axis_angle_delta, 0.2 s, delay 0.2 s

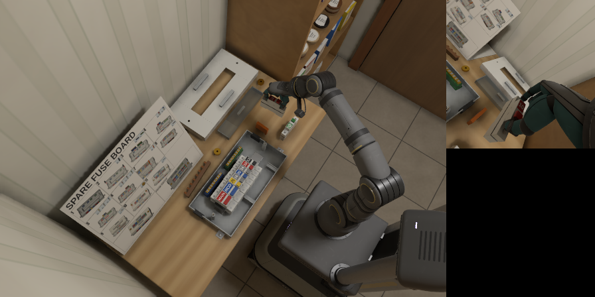R 445 -121 181, 1 0 -100, 100 6 1, 26, tips 13 12 104, 13 64 105, 6 37 53. Base. Camera 249 482 1290, 19 -31 -93, -81 -58 3

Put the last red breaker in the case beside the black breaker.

position: -3.5 12.1 -0.5; rotation: -0.01 0.09 -1.00 2.4; gripper: 1.0; thumb: 0.1 1.8 -0.3; index: 0.2 -1.8 -0.4; middle: 0.0 0.0 0.0
base: 0.0 0.0 0.0
